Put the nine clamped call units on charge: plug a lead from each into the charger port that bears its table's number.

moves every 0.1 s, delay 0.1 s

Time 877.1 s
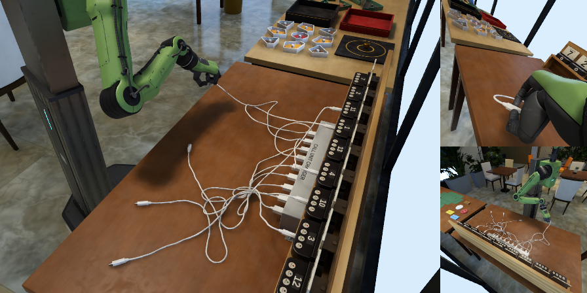C541 R489667526508599515595488528000t517536605i519556607m506545563r490543556e433629443

R507508498503489496500
R509510496503486495500
R509510496503486496500
R509509496503486496500
R509508495503485497500
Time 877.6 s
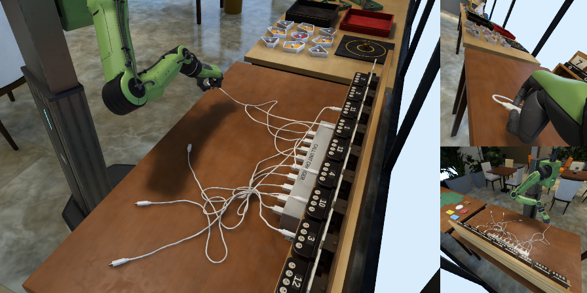C541 R492670525511598519589482542000t517536605i519556607m506545563r490543556e439618436

R508507494502484498500
R507506493502484499500
R507505493502484500500
R506504492503484501500
R506503491502485502500
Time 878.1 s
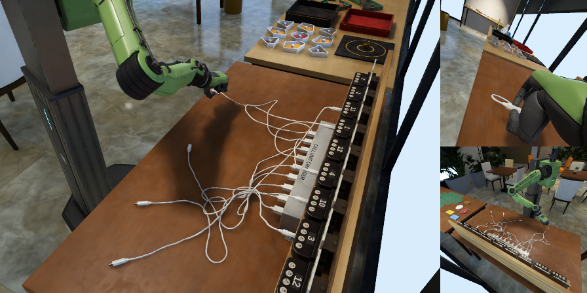C541 R496674522507596527571476566000t517536605i519556607m506545563r490543556e453602430

R505502490502485503500
R505501488502485503500
R505501486502486504500
R505501483502487505500
R505500480501487507500
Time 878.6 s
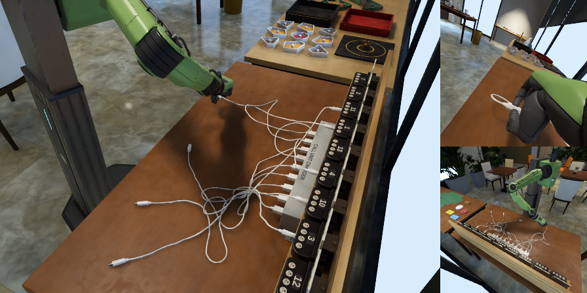C541 R498675517496595531554476581000t517536605i519556607m506545563r490543556e465588432

R505500475500488507500
R505501469499490508500
R504505461497492508500
R504508455494494508500
R503509456493496507500
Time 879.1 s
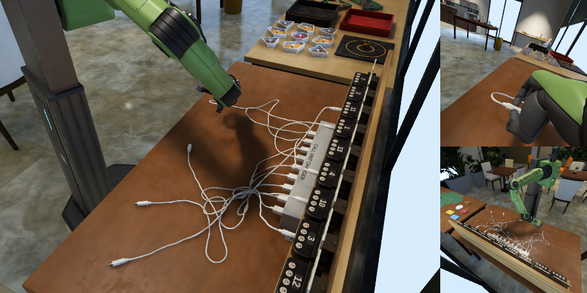C541 R500676501477593528538482591000t517536605i519556607m506545563r490543556e474579435

R503509461493499505500
R501510472493501501500
R500511483494502498500
R500508493496502498500
R500503498
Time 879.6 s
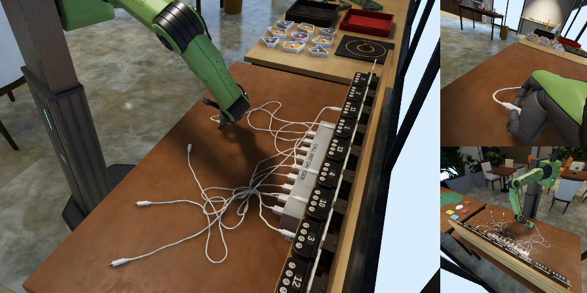C541 R501680484470594518537494593000t517536605i519556607m506545563r490543556e475576436

hold
hold
hold
R500504500499501498500
R499507500498502496500
R499507501498503496500
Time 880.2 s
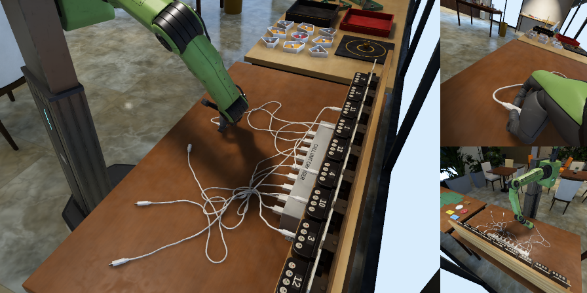C541 R501682483472595516538496592000t517536605i519556607m506545563r490543556e475577436

R500506501498503496500
R500504500
R500502500
hold
hold
Rt502509496i502491495
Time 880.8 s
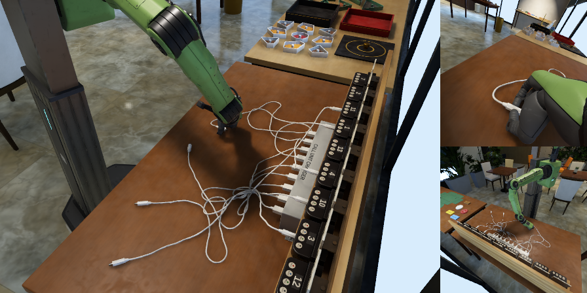C541 R501685483478597514542496591000t517536605i519556607m506545563r490543556e473578435

Rt500501500i500499500
Rt500498500i500501500
Rt500497501i499502500
Rt500497500i499503499
Rt500493500i499508500m500499503r500499502
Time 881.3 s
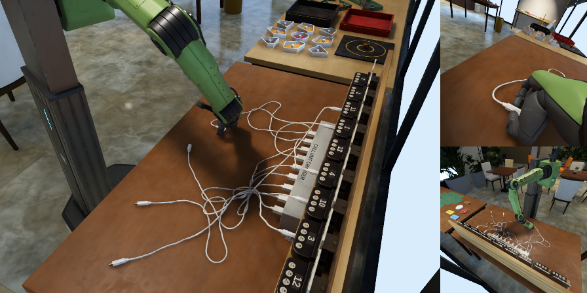C541 R501685483478597514542496591003t517533606i518558608m506545563r490543556e473578435

Ri499508500m500499506r500499505
Rt500497500m500500507r500497506
Ri500502500m500500506r500498506
Rm500500505r500499505
Rm500500504
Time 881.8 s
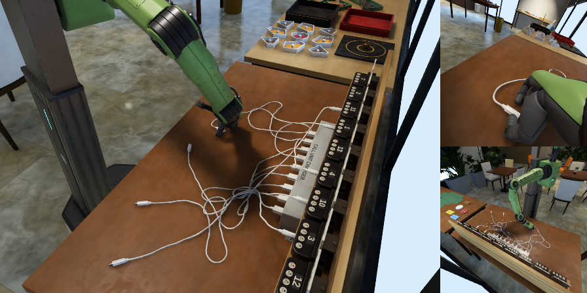C541 R501685483478597514542496591012t517528606i517566608m506544571r490540563e473578435

Rr500501502
hold
Rr500500501
R500498501501499501500
R500494501502498503500
R503487499504496506500
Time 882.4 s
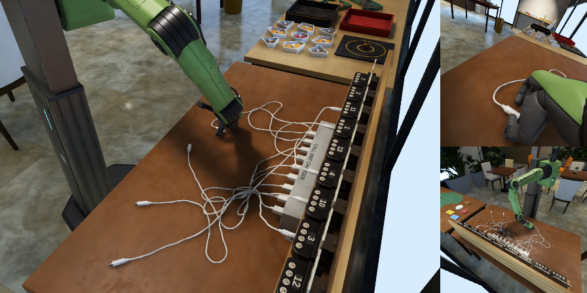C541 R501685483477596515541496591012t517528606i518566608m506544574r490540566e473578435

R508480497506495508500
R511477495506495508500
R512478495505495507500
R509483496504497504500
R504492498502499502500
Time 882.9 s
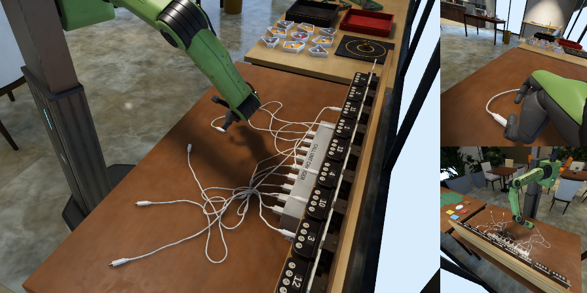C541 R505675481465591520535493594012t517528606i518566608m506544574r490540566e478575438

R500498499
hold
hold
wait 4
R501487501503496504500t500502500i500498500
R501476502506492506500t500504499i500496499m500500498r500500498
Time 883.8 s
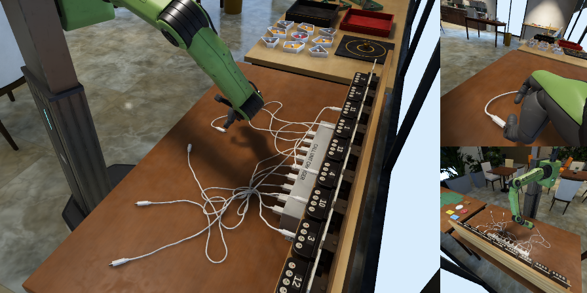C541 R506673481463590522534491594012t517528606i518566608m506544574r490540566e478574439

R502481502504493505500t500501500i500499500m499500500r500500499
R500492501m500500501r500500501
Rr500500501
R499500500m500500501
hold
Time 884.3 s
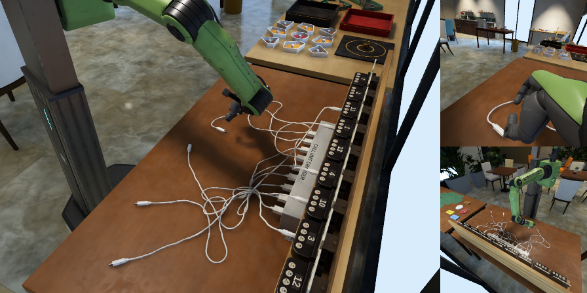C541 R506666481456587523527489596010t517529606i518565608m506544574r490540566e481572441

R500496500e499497499
R500490500e499491499
R499483500e499484499
R499477501e500479500
R499472501e500476500
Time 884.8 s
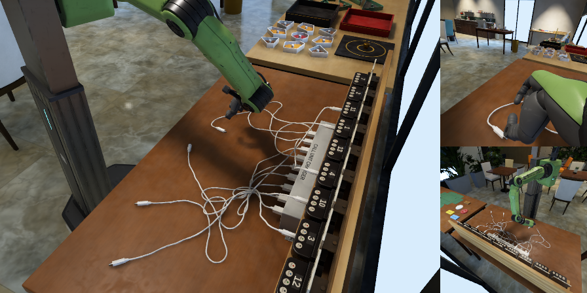C541 R506663481456587523527488596010t517529606i518565608m506544574r490540566e481569441

R499471500e500476500
R499473500e500477500
R499474500e500477500
R499475500e500477500
R499475500e500478500
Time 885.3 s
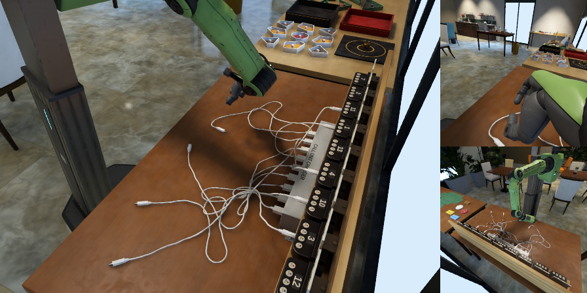C541 R506649481455586523527488596010t517529606i518565608m506544574r490540566e481556441

R498475500e500478500
R498475501e500478500
R498475500e500478500
R499475500e499478500
R499479500e499478499
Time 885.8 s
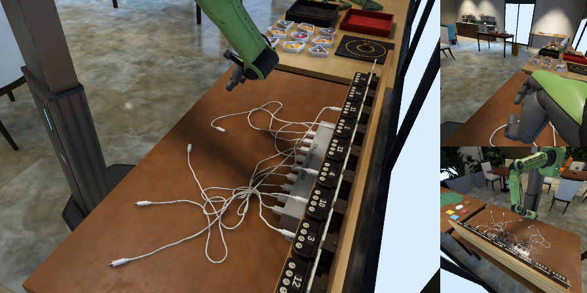C541 R506637481455586523527488596010t517529606i518565608m506544574r490540566e481543441

R499485500e499483499
hold
hold
hold
hold
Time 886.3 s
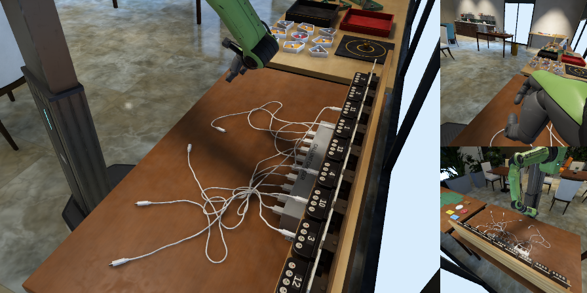C541 R506630481456587523527488596010t517529606i518565608m506544574r490540566e481536441

R500499501
R499500501500501500500
R500506502500507500500
R501513503499514500500
R502517504498518501500
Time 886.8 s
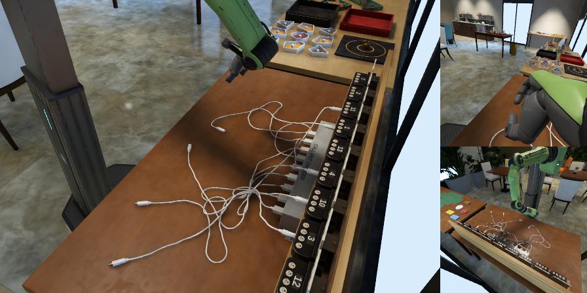C541 R506632482457587525531489595010t517529606i518565608m506544574r490540566e480537440

R502518504498519502500
R501518504499520502500
R501517504499519502500
R501517504499519502500
R502516504499519502500
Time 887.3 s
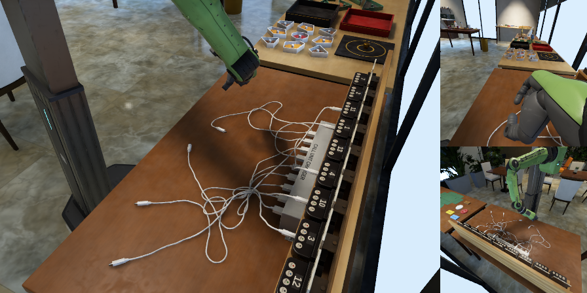C541 R507641484464586536561493579010t517529606i518565608m506544574r490540566e471545434

R501516504500519503500
R501516504500519503500
R500516504500519503500
R500515503499519504500
R500514503499518504500
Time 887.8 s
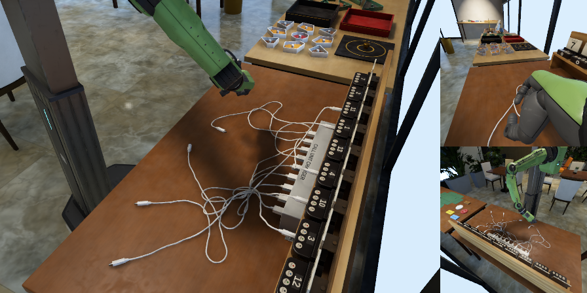C541 R508648486472585545582497557010t517529606i518565608m506544574r490540566e462554430

R500514503499518504500
R500514504500519504500
R500513503500519504500
R500512503499518504500
R500512502499518504500
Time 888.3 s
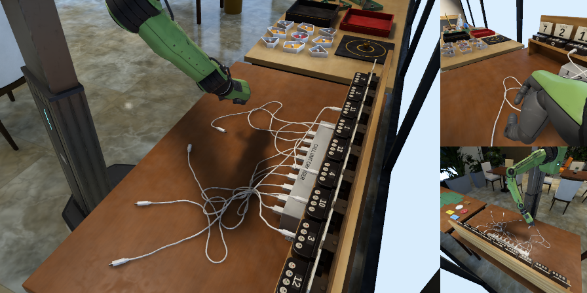C541 R508656488483583553597505523010t517529606i518565608m506544574r490540566e454562429

R500511503499518504500
R499511502499519504500
R499510502499519504500
R499509502499518504500
R499509501499518504500
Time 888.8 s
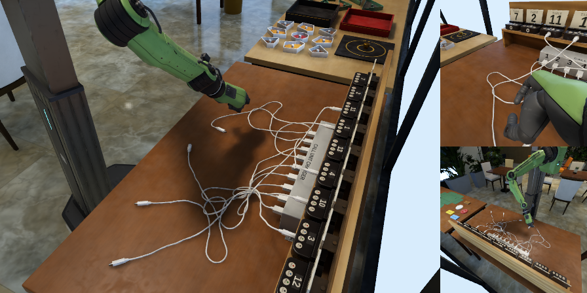C541 R509662489495583556599513489010t517529606i518565608m506544574r490540566e446570430

R498508501499518504500
R498508501499518504500
R498507501499519504500
R498506500499519504500
R497506500499518504500
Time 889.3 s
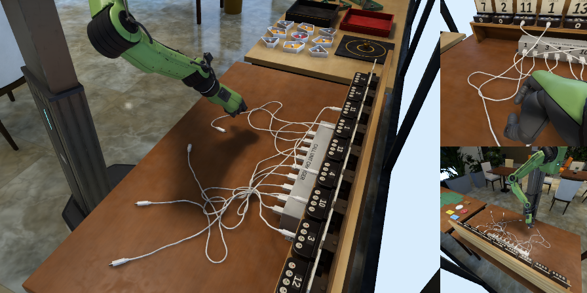C541 R508667489508584554588519457010t517529606i518565608m506544574r490540566e440578433

R497506500499518504500
R497506500499519504500
R497505500499518504500
R497505500498518504500
R496504499498518504500
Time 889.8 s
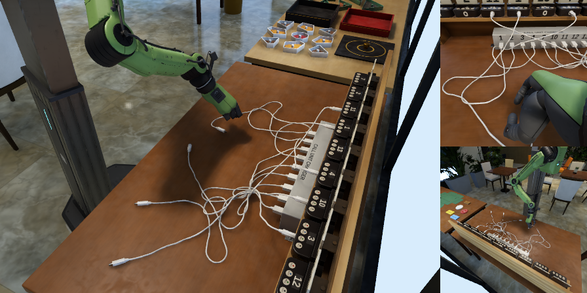C541 R507670489519585548568524430010t517529606i518565608m506544574r490540566e435587438

R496504499498519504500
R496503499498519504500
R496503500498518504500
R495502500498518504500
R495502500497519504500
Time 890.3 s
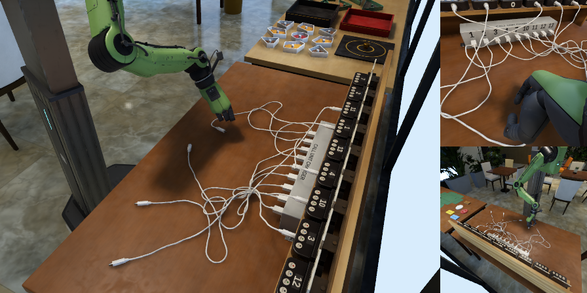C541 R506672488527589537539525412010t517529606i518565608m506544574r490540566e433594446

R494501500497518504500
R494501500497518504500
R494501499496518504500
R493500499495518505500
R493499499495518505500
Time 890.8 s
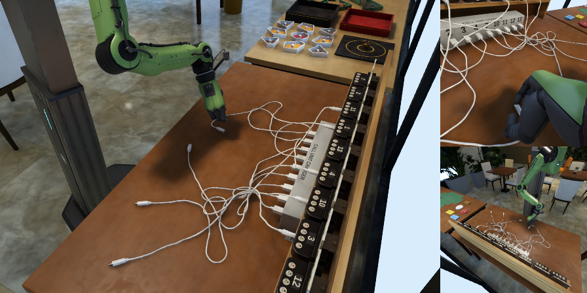C541 R503673487531592523506522403010t517529606i518565608m506544574r490540566e434601455

R492499499495518504500
R492499499494517505500
R491498499494517505500
R491497499493517505500
R491497499493517505500
